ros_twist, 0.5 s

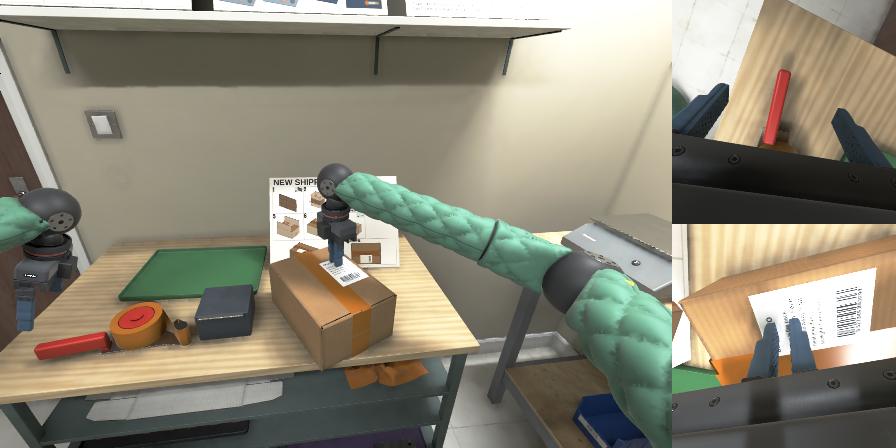R 832 17 140, 0 0 -100, -82 -57 0, 13. L 636 610 151, -12 35 -93, 95 33 0, 110. Base. Camera 156 7 573, 90 1 -44, 2 -100 0

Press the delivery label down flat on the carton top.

right_twist: {linear: {x: -0.045, y: -0.029, z: -0.019}, angular: {x: 0.00, y: 0.00, z: 0.00}}
right_gripper: {position: 0.013}
left_twist: {linear: {x: -0.002, y: 0.000, z: 0.001}, angular: {x: 0.00, y: 0.00, z: 0.00}}
left_gripper: {position: 0.110}
cmd_vel: {linear: {x: 0.000, y: 0.000}, angular: {z: 0.000}}
